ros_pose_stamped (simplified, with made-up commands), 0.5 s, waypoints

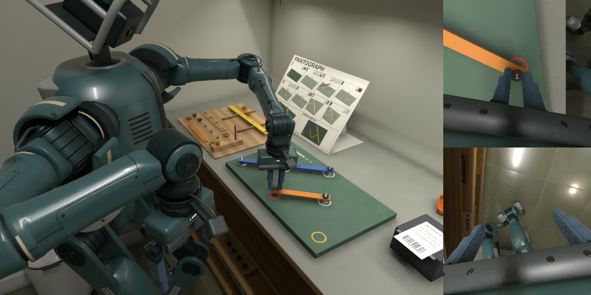R 311 -312 231, -1 0 -100, -38 -92 0, 110. L 433 140 58, 0 0 -100, -97 -24 0, 19. Base. Camera 466 -663 676, -20 83 -52, 97 22 -3
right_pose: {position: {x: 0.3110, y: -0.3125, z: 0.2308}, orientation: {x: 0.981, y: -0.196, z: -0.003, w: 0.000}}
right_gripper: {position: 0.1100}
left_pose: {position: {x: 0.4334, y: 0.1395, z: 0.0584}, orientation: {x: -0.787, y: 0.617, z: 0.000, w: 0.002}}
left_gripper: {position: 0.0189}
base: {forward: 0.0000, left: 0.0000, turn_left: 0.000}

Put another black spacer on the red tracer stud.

left_pose: {position: {x: 0.4330, y: 0.1402, z: 0.0509}, orientation: {x: -0.787, y: 0.617, z: 0.000, w: 0.002}}
left_gripper: {position: 0.0000}
base: {forward: -0.0001, left: -0.0001, turn_left: 0.000}
